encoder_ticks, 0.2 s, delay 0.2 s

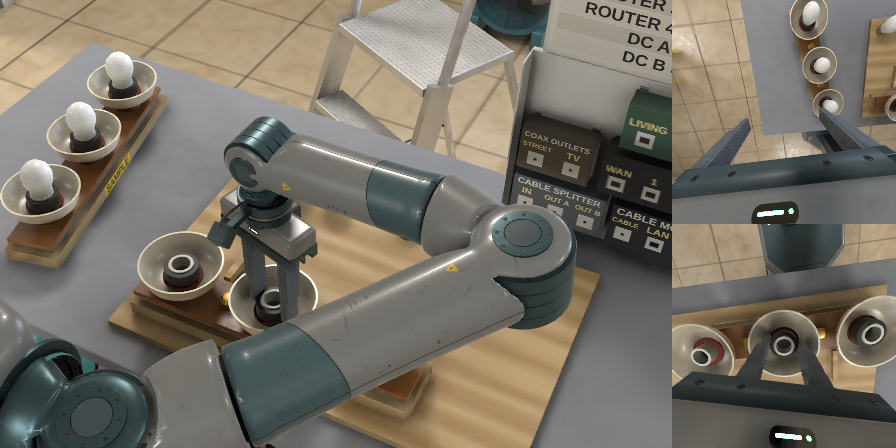R joints 102 46 -97 131 -83 86 102, 454 -194 960, 0 0 -100, 31 95 0, 49. L joints -28 135 37 90 129 -90 25, 564 410 1205, 0 0 -100, 0 -100 0, 128. Torso joints 664. Base. Camera -264 -633 1917, 65 31 -70, 43 -90 -1
3207,2573,945,3541,1104,3024,3211,49,1728,3586,2464,3069,3512,1028,2330,128,664,0,0,2048

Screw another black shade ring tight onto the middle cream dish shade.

3208,2573,945,3541,1105,3024,3221,64,1728,3586,2464,3069,3512,1028,2330,128,664,0,0,2048
